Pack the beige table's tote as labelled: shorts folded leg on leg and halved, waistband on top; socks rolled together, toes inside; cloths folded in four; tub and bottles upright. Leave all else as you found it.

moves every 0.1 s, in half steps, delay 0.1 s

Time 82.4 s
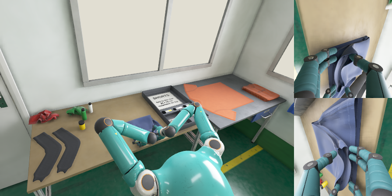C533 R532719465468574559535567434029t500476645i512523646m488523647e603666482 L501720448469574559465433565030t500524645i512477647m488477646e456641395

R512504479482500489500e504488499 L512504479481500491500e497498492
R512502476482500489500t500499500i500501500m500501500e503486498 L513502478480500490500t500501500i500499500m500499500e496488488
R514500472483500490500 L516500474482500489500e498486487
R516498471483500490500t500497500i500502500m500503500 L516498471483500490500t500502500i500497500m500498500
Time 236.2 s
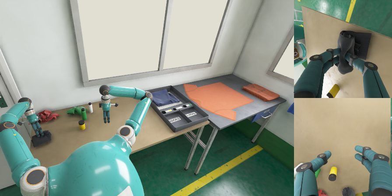C533 R442692471500600500520500402059t500461645i512537647m488538647e511655489 L331716443541581459443558558006t500511644i512488646m488488646e336663400

L494514502e538510539
L491500509501500502500e534500530
Re499500498 L493496508504500502500e520498517
hold
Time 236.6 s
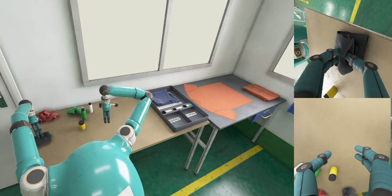C533 R442692471500600500520500402059t500461645i512537647m488538647e511654489 L329718444543579457444561556006t500511644i512488646m488488646e343665406

hold
L500500500
hold
hold
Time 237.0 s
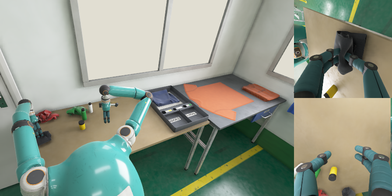C533 R442692471500600500520500402059t500461645i512537647m488538647e511655489 L329718444544579457444561556006t500511644i512488646m488488646e343664406

hold
L500498500t500497499i500503498m500503498
L502498499t500505501i500496500m500497500
L503498498t500507502i500494501m500495501
Lt500513502i500489501m500490501e491498494
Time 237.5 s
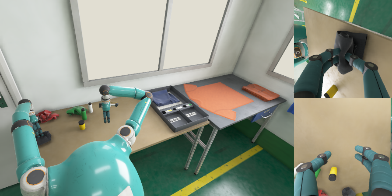C533 R442692471500600500520500402059t500461645i512537647m488538647e511655489 L330718444543579457444561556015t500516645i512484646m488484647e343663406

Lt500509501i500494500m500494500
L496500501502500503500t500511501i500493500m500493500
L494500505505500506500t500504500i500497500m500497500
L493502508509500509500i500497500m500497500e492480489
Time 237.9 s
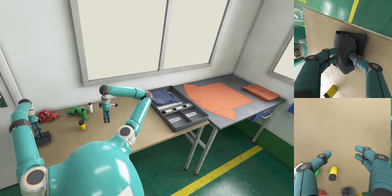C533 R442692471500600500520500402059t500461645i512537647m488538647e511655489 L329718444542581458443559557032t500526646i512477647m488477647e342662404

L490504510511500512500i500498500m500498500e487476482
L488500511512500513500i500498500m500498500e489472481
L490500510512500513500t500501500i500498500m500498500e490470480
L490500510512500513500i500498500m500498500e490472480
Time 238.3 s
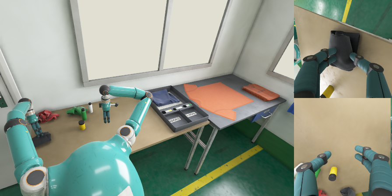C533 R442692471500600500520500402059t500461645i512537647m488538647e511655489 L326718447533589467437546563034t500526646i512475647m488475647e339656400

L490498510512500513500t500502500i500498500m500498500e490474480
L490498510512500513500t500502500m500498500
L490496510514500512500t500503500i500498500m500498500
L489496508514500512500m500498500e489476478
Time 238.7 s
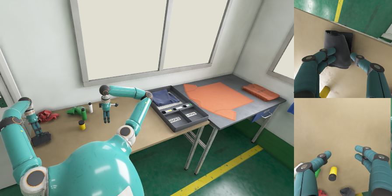C533 R442692471500600500520500402059t500461645i512537647m488538647e511655489 L324718449525593475434536566038t500528646i512473647m488473647e338650396

L492496506512500513500t500503500i500497500m500497500e487478472
L497496502511500512500e490476473
L498490501511500512500t500503500i500496500m500496500
L502482499512500513500t500503500e487472462
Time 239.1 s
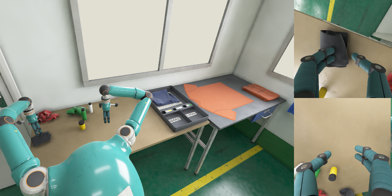C533 R442692471500600500520500402059t500461645i512537647m488538647e511655489 L323716450515598485431521569045t500532646i512469647m488469647e336645390

L506474495514500512500t500503500i500497500m500497500e483472456
L507468492514500512500t500504500i500497500m500497500e484472455
L509464491512500513500i500497500m500497500e487476455
L512466489511500512500t500506500i500494500m500494500e487480455
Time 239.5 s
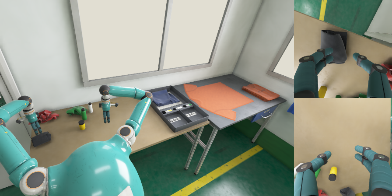C533 R442692471500600500520500402059t500461645i512537647m488538647e511655489 L325709448505600495430507571052t500535646i512466647m488466647e332639380

L515472487511500512500t500503500i500496500m500496500e487484455
L523474481511500512500t500509500i500490500m500490500e486484451
L529480476510500510500t500503500i500497500m500496500e486488451
L523486481508500507500t500508500i500492500m500492500e488494464
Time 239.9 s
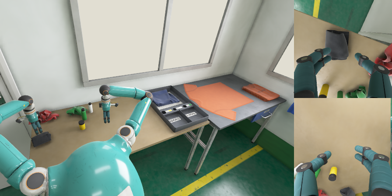C533 R442692471500600500520500402059t500461645i512537647m488538647e511654489 L329704445497600502430496571066t500542646i512459647m488459647e329635370

L515494487505500504500e491502477
hold
L502498499
hold
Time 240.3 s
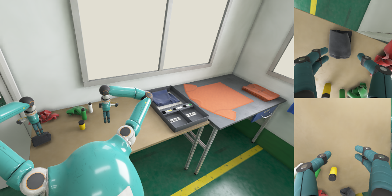C533 R442692471500600500520500402059t500461645i512537647m488538647e511655489 L331704443495600505430493571075t500546646i512455647m488455647e328635367

hold
L502510499501500502500t500503500i500497500m500497500
L503518498502500503500t500505500i500495500m500495500e491512494
L504520495502500503500e487516492
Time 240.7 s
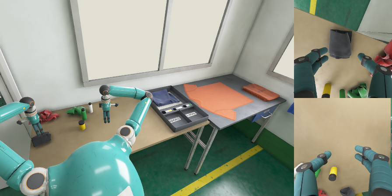C533 R442692471500600500520500402059t500461645i512537647m488538647e511655489 L331706443494600506430491571081t500550646i512452647m488452647e327636366

L501518494502500503500t500504500i500496500m500496500e490512493
L502518496502500503500t500504500i500496500m500496500e492508493
L502520496502500503500
L503518498504500502500t500504500i500496500m500496500
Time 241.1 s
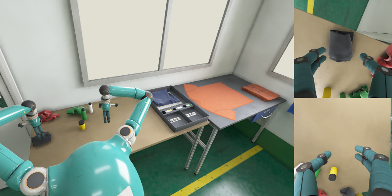C533 R442692471500600500520500402059t500461645i512537647m488538647e511654489 L331710442491599508430488570088t500553646i512448647m488448647e325639365

L502518496504500502500
L504518495502500503500t500505500i500495500m500495500
L504520495504500505500t500503500i500497500m500497500
L502522499
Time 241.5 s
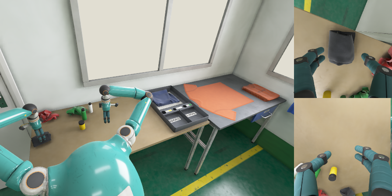C533 R442692471500600500520500402059t500461645i512537647m488538647e511654489 L332714441489599511430485570097t500558646i512444647m488444647e324639364

L500524500502500503500
L502524499502500503500
L502524499504500502500t500499500i500501500
L500524500504500502500
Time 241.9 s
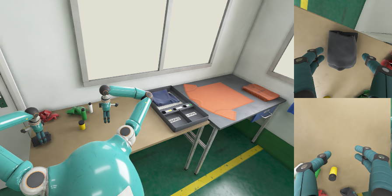C533 R442692471500600500520500402059t500461645i512537647m488538647e511654489 L332720441487598513430481569097t500558646i512444647m488443647e324641364

L500522500502500503500t500496500i500503500m500503500
L500514500i500501500m500501500
L500506500t500494500i500502500m500503500
Lt500497500i500504500m500504500
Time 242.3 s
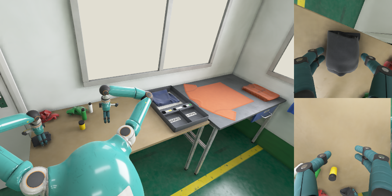C533 R442692471500600500520500402059t500461645i512537647m488538647e511654489 L332722441485598514431480569092t500554646i512445647m488445647e323642364

L500502500
L498502501t500499500i500504500m500504500
L498502501t500495500i500504500m500504500
L500502500t500493500i500504500m500504500
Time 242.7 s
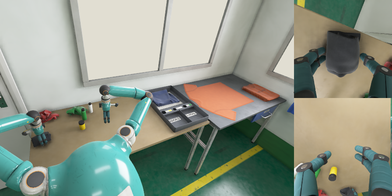C533 R442692471500600500520500402059t500461645i512537647m488538647e511654489 L332723441485598514431480569083t500550646i512450647m488450647e323642364

L500502500i500508500m500507500
L500502500t500493500i500504500m500504500
L500502500t500493500i500507500m500507500
Lm500504500
